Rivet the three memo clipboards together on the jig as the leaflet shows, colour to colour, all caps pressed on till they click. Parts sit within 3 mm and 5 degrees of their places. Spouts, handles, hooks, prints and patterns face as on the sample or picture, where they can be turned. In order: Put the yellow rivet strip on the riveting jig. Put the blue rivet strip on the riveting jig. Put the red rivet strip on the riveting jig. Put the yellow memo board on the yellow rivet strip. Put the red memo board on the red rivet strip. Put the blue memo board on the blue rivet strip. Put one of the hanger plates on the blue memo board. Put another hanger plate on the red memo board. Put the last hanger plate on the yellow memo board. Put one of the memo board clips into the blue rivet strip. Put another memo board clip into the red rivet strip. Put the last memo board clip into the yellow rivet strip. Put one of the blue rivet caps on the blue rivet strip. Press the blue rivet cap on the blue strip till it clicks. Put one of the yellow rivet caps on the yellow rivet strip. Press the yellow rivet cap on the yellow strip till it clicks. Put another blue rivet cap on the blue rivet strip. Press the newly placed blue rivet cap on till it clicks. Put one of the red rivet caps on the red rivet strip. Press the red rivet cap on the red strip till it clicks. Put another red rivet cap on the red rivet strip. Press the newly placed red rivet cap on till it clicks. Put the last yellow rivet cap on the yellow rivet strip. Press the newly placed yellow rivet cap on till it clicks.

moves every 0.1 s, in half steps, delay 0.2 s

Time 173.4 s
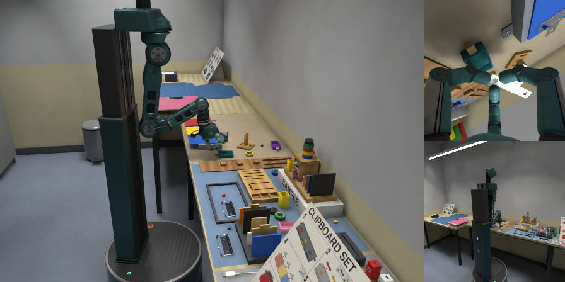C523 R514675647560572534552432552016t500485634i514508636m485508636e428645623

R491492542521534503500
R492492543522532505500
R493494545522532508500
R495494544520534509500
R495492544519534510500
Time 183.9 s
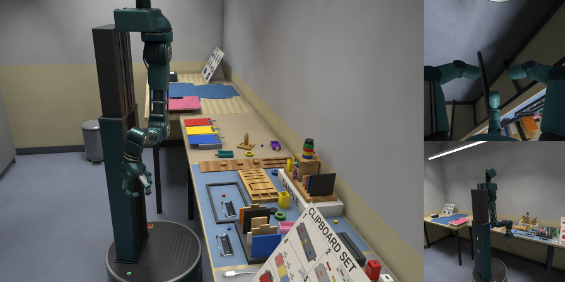C523 R428689544531595497593471523045t500469636i527515637m473515636e441646614

R394500451500472518500
R397498451500472518500
R397494451497474518500
R397490451497476518500
R398486452497476518500
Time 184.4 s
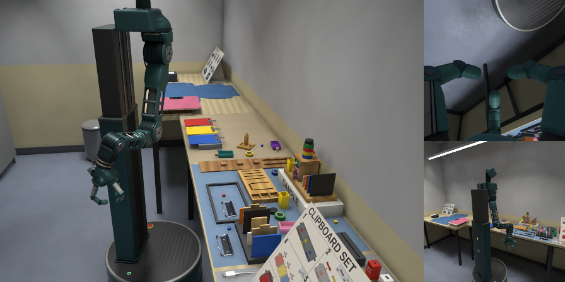C523 R403689533518598502588483543045t500469636i527515637m473515636e433641600

R399484454494476518500
R406482459493478516500
R416482465494482515500
R440486475496488511500
R462490482498492507500
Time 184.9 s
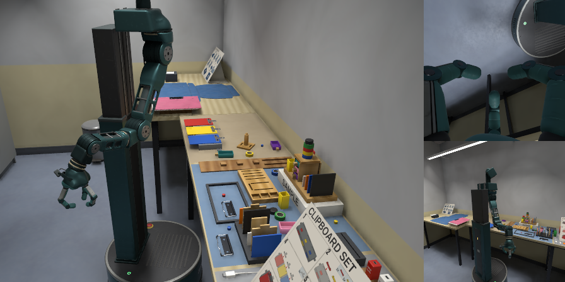C523 R377685522503600501579497561045t500469636i527515637m473515636e422635589

R482494491498496504500
hold
hold
hold
hold
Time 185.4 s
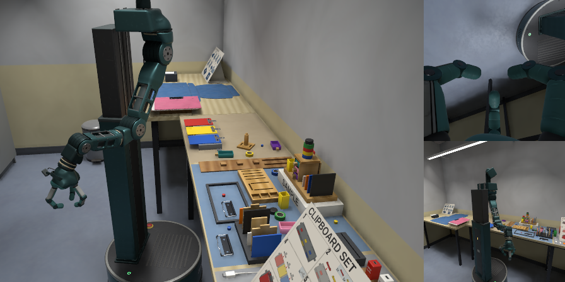C523 R372684520500600500577500564045t500469636i527515637m473515636e420633587

B500500503
B500500509
B500500520
B500500531
B500500542
R503500500 B500500551
